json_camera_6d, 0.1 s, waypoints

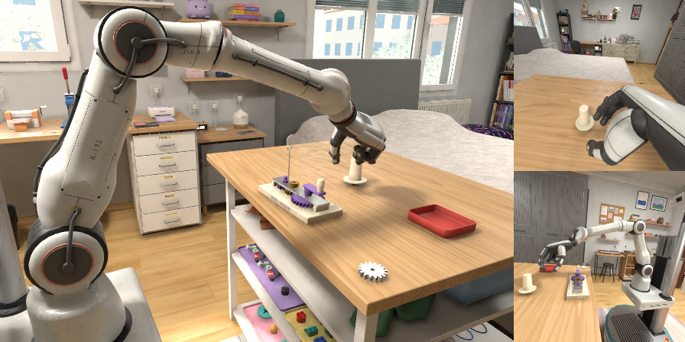R 258 -39 1000, -9 64 76, 97 -11 21, 46, tips 21 33 177, 34 100 178, 9 99 178, -14 57 94, -31 55 84. Base. Camera 393, 0 -95 -32
{"arm": {"position": [0.258, -0.039, 1.000], "rotation": [-0.217, -0.762, 0.611, 0.972, -0.109, 0.209], "gripper": 0.046, "thumb": [0.021, 0.033, 0.177], "index": [0.034, 0.100, 0.178], "middle": [0.009, 0.099, 0.178], "ring": [-0.014, 0.057, 0.094], "little": [-0.031, 0.055, 0.084]}, "base": [0.000, 0.000, 0.000]}

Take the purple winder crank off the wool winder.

{"arm": {"position": [0.222, -0.030, 0.975], "rotation": [-0.300, -0.645, 0.703, 0.949, -0.128, 0.288], "gripper": 0.046, "thumb": [0.021, 0.033, 0.177], "index": [0.034, 0.100, 0.178], "middle": [0.009, 0.100, 0.178], "ring": [-0.014, 0.057, 0.093], "little": [-0.030, 0.056, 0.084]}, "base": [0.001, 0.000, 0.000]}
